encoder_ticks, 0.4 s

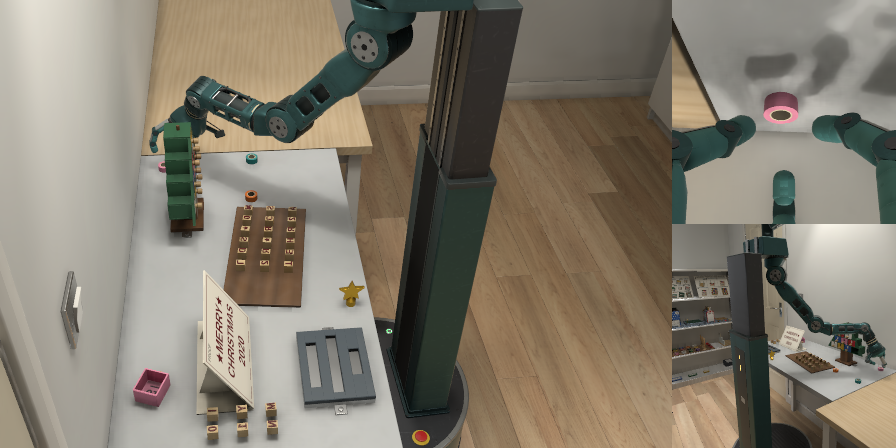R joints 43 33 59 -17 -60 -91, 533 -383 54, 58 3 -82, 37 88 29, 50, tips 0 -33 153, 29 17 152, -28 16 152. Torso joints 703. Base. Camera 421 1322 1228, -16 -75 -64, -98 17 4
2541,2419,2723,1850,1363,1016,50,0,-33,153,29,17,152,-28,16,152,703,0,0,2048

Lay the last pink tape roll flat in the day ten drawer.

2525,2473,2555,1809,1466,1080,45,0,-30,152,27,16,151,-26,15,152,703,0,0,2048
